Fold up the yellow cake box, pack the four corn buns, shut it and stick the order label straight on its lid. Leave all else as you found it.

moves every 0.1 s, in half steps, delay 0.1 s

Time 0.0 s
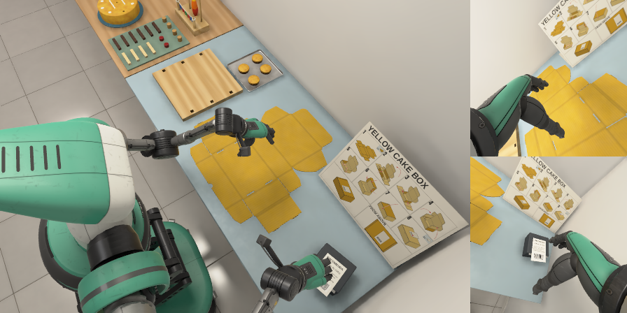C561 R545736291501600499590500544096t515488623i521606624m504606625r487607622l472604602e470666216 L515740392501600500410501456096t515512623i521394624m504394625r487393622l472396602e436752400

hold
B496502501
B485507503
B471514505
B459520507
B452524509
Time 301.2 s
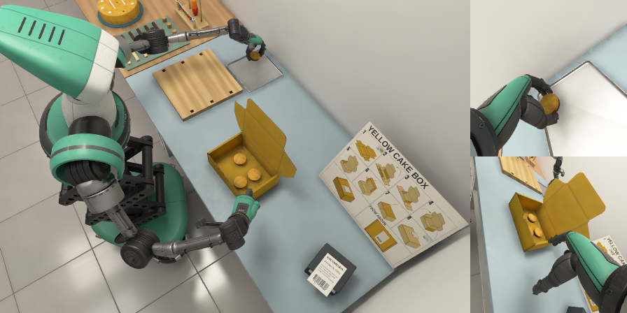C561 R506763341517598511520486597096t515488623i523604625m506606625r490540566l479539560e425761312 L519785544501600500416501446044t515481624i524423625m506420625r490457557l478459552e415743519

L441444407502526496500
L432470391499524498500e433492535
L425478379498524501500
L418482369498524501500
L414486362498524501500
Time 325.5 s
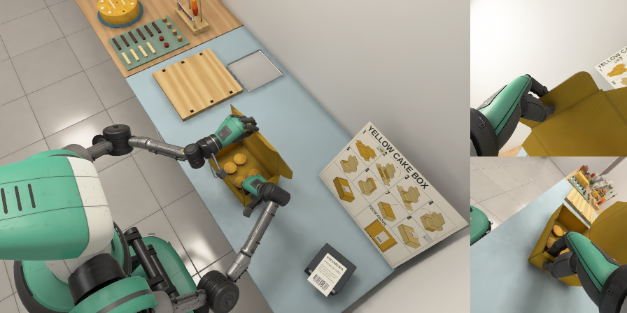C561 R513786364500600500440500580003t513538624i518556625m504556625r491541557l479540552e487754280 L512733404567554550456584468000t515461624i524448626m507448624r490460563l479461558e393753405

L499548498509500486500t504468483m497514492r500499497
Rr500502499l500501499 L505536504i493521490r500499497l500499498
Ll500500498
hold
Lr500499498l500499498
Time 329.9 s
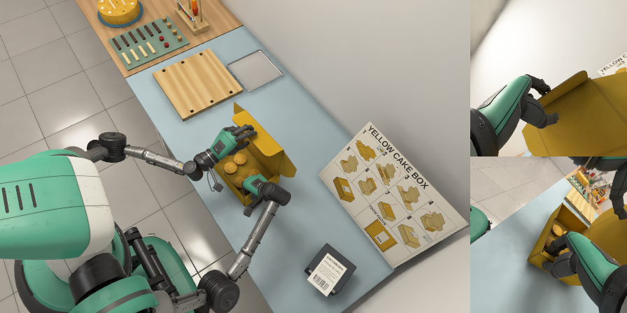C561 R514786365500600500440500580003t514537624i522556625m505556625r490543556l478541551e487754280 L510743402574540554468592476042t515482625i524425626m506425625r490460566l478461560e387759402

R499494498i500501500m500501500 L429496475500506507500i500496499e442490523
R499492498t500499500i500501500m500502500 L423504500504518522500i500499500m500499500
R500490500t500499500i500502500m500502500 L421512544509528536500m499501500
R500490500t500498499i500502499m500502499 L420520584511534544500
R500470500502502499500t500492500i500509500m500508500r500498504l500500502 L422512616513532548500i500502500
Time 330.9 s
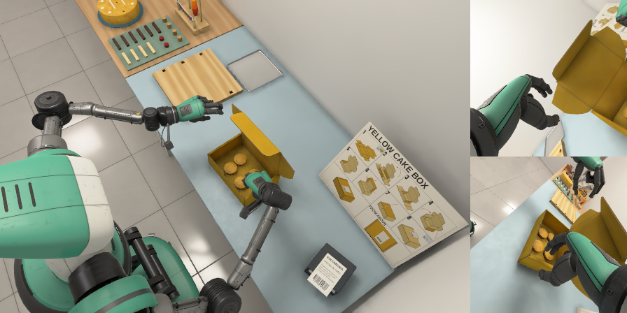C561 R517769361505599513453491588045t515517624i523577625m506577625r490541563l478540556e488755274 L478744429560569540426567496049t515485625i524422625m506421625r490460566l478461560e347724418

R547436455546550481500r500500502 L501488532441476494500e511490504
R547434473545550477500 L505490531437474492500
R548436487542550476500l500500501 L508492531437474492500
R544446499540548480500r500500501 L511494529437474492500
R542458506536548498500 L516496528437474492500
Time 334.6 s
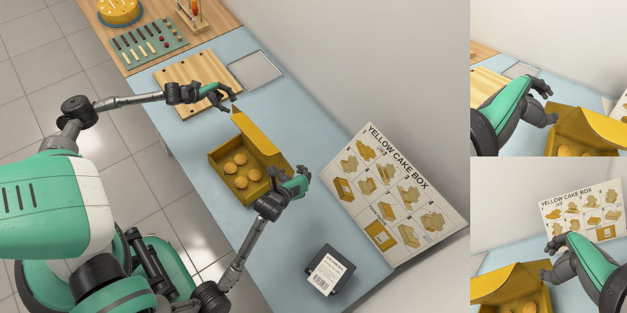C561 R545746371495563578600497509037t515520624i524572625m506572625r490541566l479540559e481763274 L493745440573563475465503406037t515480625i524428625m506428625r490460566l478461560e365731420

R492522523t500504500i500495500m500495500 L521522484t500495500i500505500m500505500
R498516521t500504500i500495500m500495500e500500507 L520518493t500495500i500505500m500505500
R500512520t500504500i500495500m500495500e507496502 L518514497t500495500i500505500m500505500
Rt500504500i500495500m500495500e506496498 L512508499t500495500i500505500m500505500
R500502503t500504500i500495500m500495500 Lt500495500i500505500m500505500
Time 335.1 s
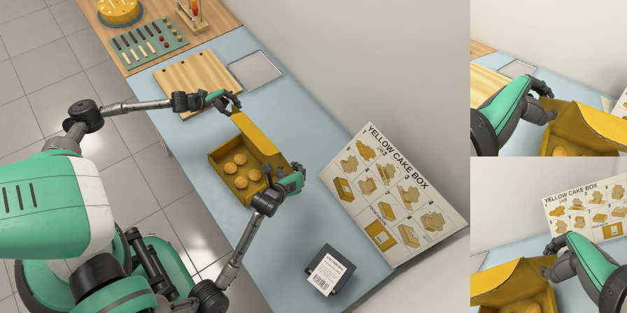C561 R544751376496562578600496509023t515526624i524564625m506564625r490541566l479540559e479764275 L498750437574563475466503406022t515473625i524435625m506435625r490460566l478461560e369736419

Rt500504500i500495500m500495500 L499498498502500499500t500495500i500505500m500505500
Rt500505500i500495500m500495500 L497498500t500495500i500505500m500505500
Rt500505500i500495500m500494500 Lt500495500i500505500m500505500
Rt500505500i500494500m500494500 L500498500500498500500t500495500i500505500m500505500
R497498500500510500500t500505500i500494500m500500499e502500496 L499500498500490500500t500499500i500505500m500505500e501498502
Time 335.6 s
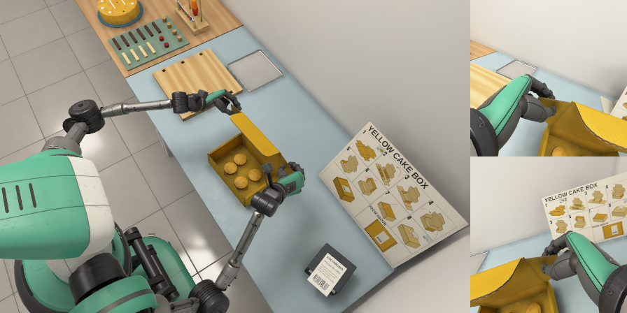C561 R544751376496562578600496509009t515533624i524556626m507557626r490541566l479540559e479764275 L498750437574562476466504406008t515466625i524443625m506443626r490460566l478461560e370736419

R495498496501518502500t500505500m500501499e497502500 L496500495499482498500i500505500m500500499
R492498496501524502500t500501500i500498499m500497499e496502498 L494500492499476498500t500490497i499503499m500504498l501500499
R490498497501524502500t501512495i498493497m499488496r500500498l500500499e499500498 L494500492497476500500t502476491i498508496m500510494r500500498l501500498
R490498497502526499500t503526488i496488494m498483492r500500497l500500497e498502501 L494498492500476500500t504466484i497512493m499517491r500500497l501500497
R490500497502526499500t505535482i496485492m498481489e500500503 L494498492500474500500t505466483i497514493m498520489
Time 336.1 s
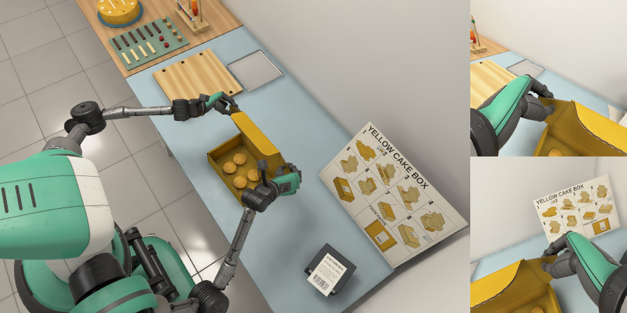C561 R543751376508562578600497492001t515536624i523549625m506555626r490541565l479540559e479764274 L497750436578562487481503402000t515461624i523449624m507444626r490460565l479461559e371737418

R489500496501526502500r500500497l501500497e502498503 L491498492499474498500r500500497l501500497
R491500494501524502500i498487494r500500497e500498507 L491498492499474498500i494512494r500500497
R488500494501524502500t507532484l501501498e502496509 L492500489500474500500t506467483l501500498
R486500495501526502500r500500497l500500498e504492509 L492500486500474500500r500500497l500500498
R482498496500526500500e502492513 L490500483500476500500t508468483i498514493l500500498
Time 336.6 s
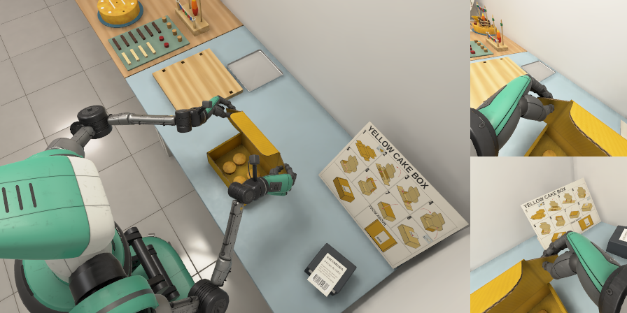C561 R541751375524561576596497471000t514538623i525548624m507554625r490540561l479540555e479764275 L496750434579561504503503400000t512460623i520449624m507445625r490460561l479461555e375740416

R480498497500524500500i495489494m498481489r500501497l500500498e502494516 L491500482499478498500
R487498500500516500500e503494510 L493498488500484500500r500499498l500499498
Li493511494m497519488
Rr499501498l500501499
Lt509469484r500499499l500499499
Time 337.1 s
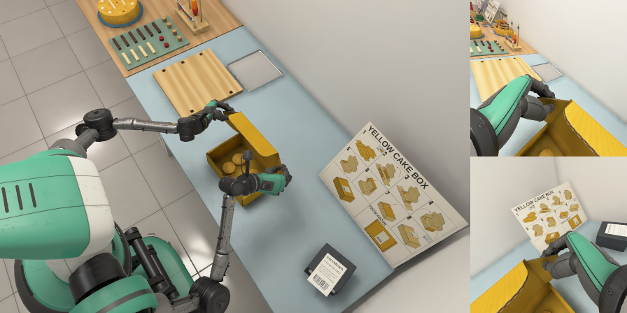C561 R539751374534561572591497458000t513538623i525547624m507555626r490541558l479540552e480763278 L494750432578561515517503401000t513459623i525450624m508445626r490459558l479460552e380743415

L500500497i495513493
R493500500500502500500t508529486i495490495m498482489r500501499l500501499 L500500493t509472486m497518489r500499499l500499499
R482500499500506500500t508527487i495491496m498482490e501500502 L496500485500498500500t509474488i498512494m497517490r500499499l500499499
R473500500500508500500t507526488i494492496m498483490e504496502 L496500478t510475489m498516491
R471500504500508500500t507525489e506494505 L499500476500498500500t510477489i501512494r499499499
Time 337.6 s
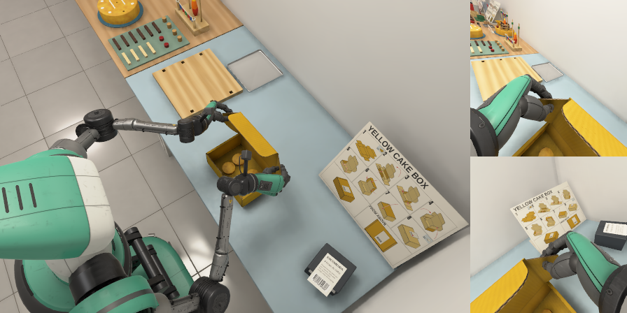C561 R537752374536561571590497456000t515539623i525548624m507554626r490543556l478542551e480763278 L494751431578561515517503402000t513459623i521449624m507445625r490458556l478458551e380743415

R472500509t506523490m498484491e506492508 L504500475t509478490m499515492
R472500513498502501500t506522491m498485492e507490510 L506500475500500503500i497512495m503511494
R476500518497500502500t506521491m499487493e507486512 L509498476t506477490m504508496r500499500
R481502522497500502500i499488494m501490494e508484517 L512498476500500503500
R482502523497498502500i499487494m502492496e506486518 L516500475t503478490i494515493
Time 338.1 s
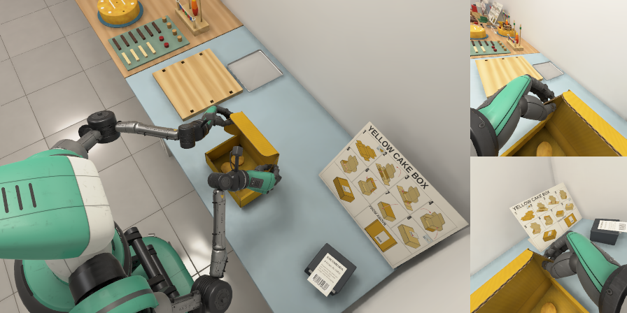C561 R531751376538562568588497453000t516538623i521552625m502549623r490543556l478542551e481761279 L494751426577562517519503402000t518460624i526446625m506449624r490457556l478458550e383744414

R482502526497498502500t503522490i498485493m503495497 L520500477498502504500
R484500525t500522490i498486494 L519498478t501478490i495514494
Rt498521491i499484494 Lt500479491
R488502514t497519492i500484494m500491496
R488500514
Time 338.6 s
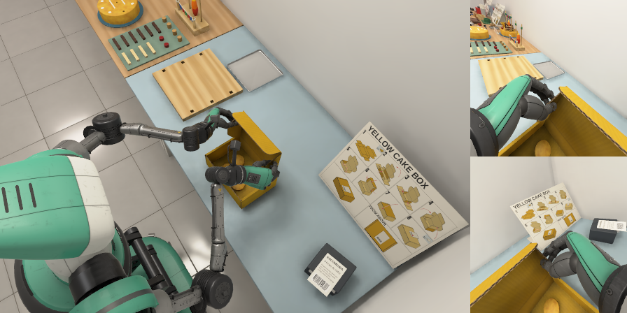C561 R530752378539564566587496451000t521540623i525556627m506552624r490543556l478542551e482758283 L496751424575564518521503402000t520459624i525443626m507447624r490457556l478458550e387744412

Rt494518492 Lt498480492
hold
Rt493518492 L509500486
R486500511503494498500 L507502482500506497500
R468510501509494488500t491518492 L491512472509506488500
R450522490513494478500 L473522458517506480500t497481492i495517493
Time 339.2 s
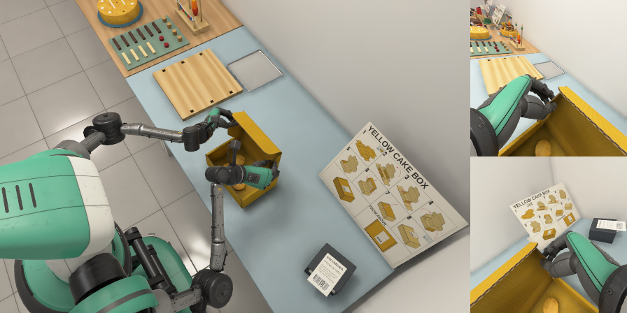C561 R530752378540564566587496451000t522540623i524556627m507552624r490543556l478542551e482758283 L496751424575563519521504402000t520459624i525443626m507447625r490457556l478458550e387745412

R441530481519494471500t497520491m498489495 L463532450522506476500t499478489i495515494m498510494
R443536480519494468500 L464538452522504476500
R450542483517494470500e484530442 L467544459522504476500
R454544482516494471500e487522445 L469548465523504478500t500480490
R461548481515494469500 L469552471524506479500
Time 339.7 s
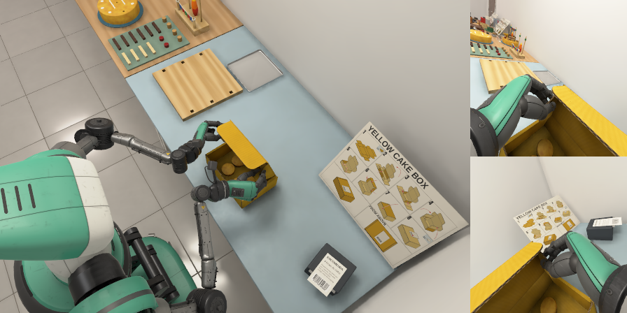C561 R520758372554544572584482449000t520540623i524557627m505551625r490543556l478542551e477767271 L488756416585543530524518405000t519457623i523441627m504447624r490457556l478458550e376751411

R467554479512494469500 L472556476527506480500t499481491m501510495e472518489
R474558479511496467500m500493496 L474560479527504480500e480520487
R481556482511496467500 L478558484527504480500i498519492
R489540488506496478500 L489540488518504487500
hold
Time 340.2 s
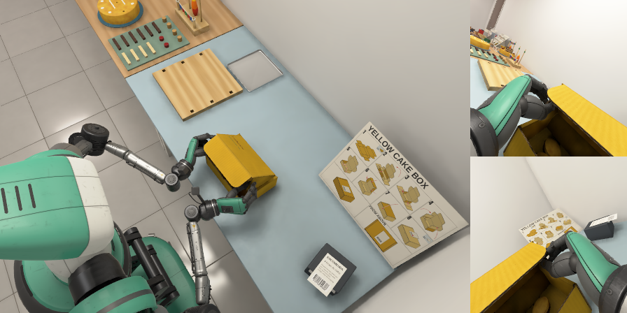C561 R514769366562519576577465446000t520539623i524556627m506549624r490543556l478542551e474771260 L480767412591519537529536411000t520457623i524441626m506448624r490457556l478458550e370756407

Lt497480491i496516494
hold
hold
L501502494t498490496i498508497m500504498
L498502494t501500500i501500500m500501500
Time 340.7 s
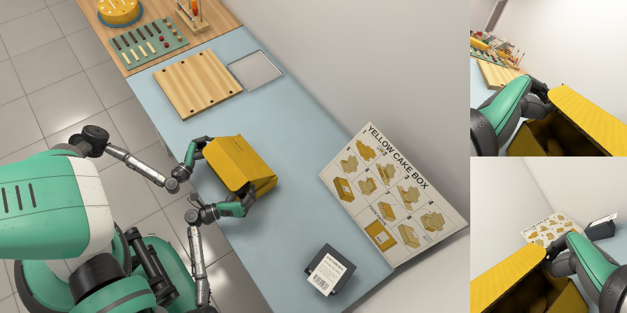C561 R514771365562515577575462446000t520539623i524556627m506549624r490543556l478542551e474771259 L479769412592515537529538412000t520458623i525442626m506448624r490457556l478458550e370757407

L497502492t500501500i501499500m500499500
Rt498522490m500495496 L495500494t500502500i500499500m500498500
L494498495t499502499i500500499m500498499
L489498496t499503500i499499499m500497499
L473494490502502503500t498510501i499495499m500490501r500502503l500501503
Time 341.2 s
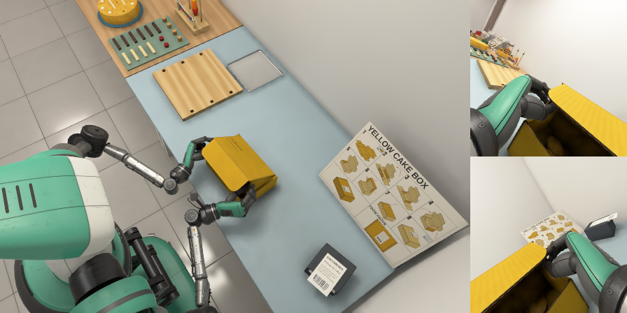C561 R514771365562515577576462447000t520540623i524556627m506550623r490543556l478542551e474771259 L478770410592516536528538412003t521460623i526437627m506446624r490457556l478458550e368757407

L455488486509502508500t496515501i500489498m500484501r500503504
Ri496483493m499495498 L459484495522504523500t496519501i499485499m500481501r500502507l501502506
L477484510536508538500t497520500i499484499m500482500r500500504l501501503e467454529
L490484523544512549500t498520500i499485500m500482500r500500503
L491486529545512551500t499519500i499485500m500483500r500500502l500500502
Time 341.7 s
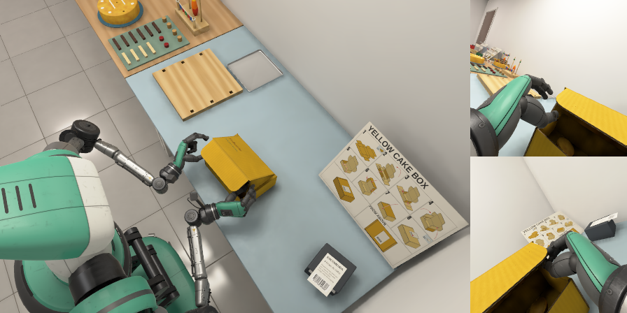C561 R513771365562515577576462447000t520539623i524555627m506549623r490543556l478542551e474771259 L471767409590525536519553417043t516481624i524422625m506424625r490459562l478460556e361751410

L488486531545512551500t499518500i500485501m500483500r500500502
L487486532544512549500t500512500r500500502
L486484535544512549500i500495500r500500502l500500502
L488484534545512551500
L488482531545512551500l501500501
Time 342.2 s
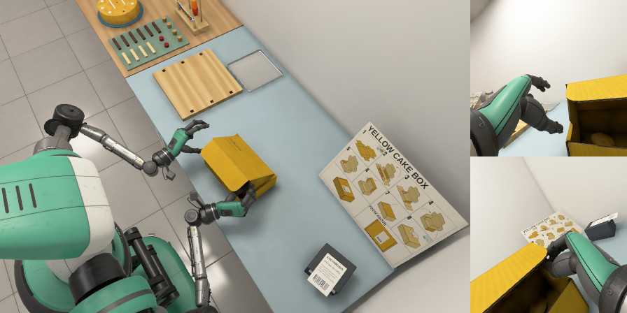C561 R513771365562515577576462447000t520539623i524555627m505549623r490543556l478542551e474771259 L467765417577548541481580443088t515505624i524402626m506402625r490459565l478460558e351737416

Rm500497498 L490480527544512549500
L493478520544512549500
L498476514543512551500
L510466510524516549500
L523454508501520549500
